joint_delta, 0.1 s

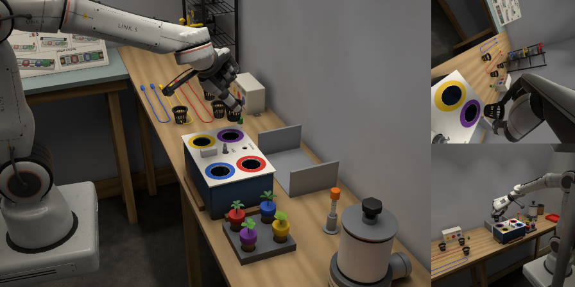R joints -4 -5 117 -111 -54 63, 589 172 211, 57 3 -82, -4 100 1, 29, tips 22 32 176, 22 101 178, 9 64 90, -14 60 80, -31 60 72. Torso joints 470. Base. Camera 303 -970 800, 17 83 -52, 97 -22 -3

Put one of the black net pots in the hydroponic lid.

R519478530501496493485t501509499i501491498m500500500r500500500l501500500
